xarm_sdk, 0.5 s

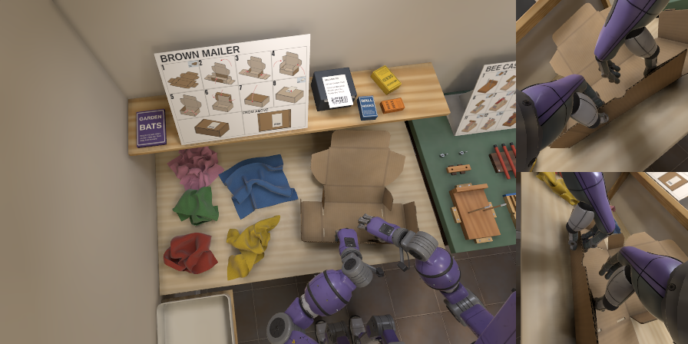R 479 -12 55, 10 -2 -99, 69 72 5, 50, tips 14 14 124, 21 80 126, 4 80 125, -12 80 122. L 455 85 50, 2 0 -100, -98 19 -2, 0, tips 15 -39 124, 21 -52 126, 4 -52 125, -12 -51 122. Base. Camera 376 407 1216, 32 -3 -95, -13 -99 -1
right.set_servo_cartesian([478.9, -12.2, 54.5, 177.1, 5.0, 135.7])
right.set_gripper_position(445)
right.move_thumb(14.3, 14.3, 123.9)
right.move_index(21.3, 79.6, 125.7)
right.move_middle(4.2, 79.6, 125.3)
right.move_ring(-12.4, 79.6, 121.6)
left.set_servo_cartesian([455.2, 85.1, 50.2, -178.8, 0.1, -101.0])
left.set_gripper_position(0)
left.move_thumb(14.8, -39.0, 123.7)
left.move_index(20.8, -51.6, 125.5)
left.move_middle(3.5, -52.3, 124.7)
left.move_ring(-12.5, -50.8, 121.9)
base.move(0.0, 0.0, 0.0)

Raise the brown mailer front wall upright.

right.set_servo_cartesian([502.4, -40.1, 79.6, 178.5, 5.1, 135.6])
right.move_thumb(15.0, 14.6, 124.3)
right.move_index(21.3, 79.7, 125.7)
right.move_ring(-12.4, 79.8, 121.6)
left.set_servo_cartesian([455.7, 85.2, 46.4, -178.8, 0.1, -100.8])
left.move_thumb(17.0, -60.1, 114.8)
left.move_index(19.9, -39.1, 120.2)
left.move_middle(3.9, -49.6, 123.5)
left.move_ring(-11.7, -46.4, 119.9)
